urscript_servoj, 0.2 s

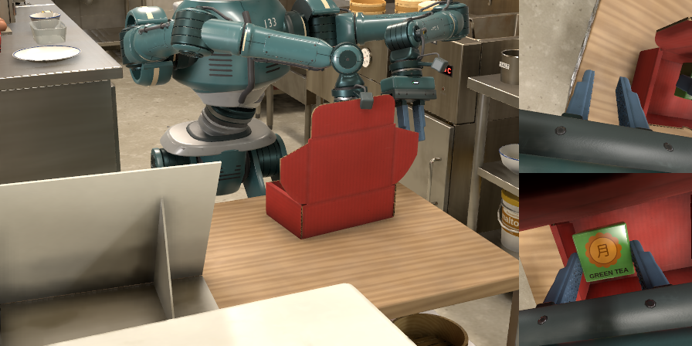R joints 107 -4 -109 65 -76 74 -121, 536 77 110, 21 3 -98, 13 -99 0, 56. L joints 103 60 -95 116 80 -75 68, 492 233 136, 43 -7 -90, 13 -98 14, 27. Torso joints 334. Base. Camera 1891 -652 680, -87 34 -36, 36 93 0
servoj([1.8737, -0.0725, -1.8950, 1.1281, -1.3270, 1.2916, -2.1137]) # right
rq_move(126) # right
servoj([1.8051, 1.0391, -1.6665, 2.0226, 1.3936, -1.3102, 1.1848]) # left
rq_move(192) # left
set_torso([0.334])
set_base([0.000, 0.000, 0.0000])

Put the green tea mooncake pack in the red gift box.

servoj([1.8053, -0.0871, -1.9294, 1.1005, -1.3673, 1.2393, -2.1162]) # right
rq_move(134) # right
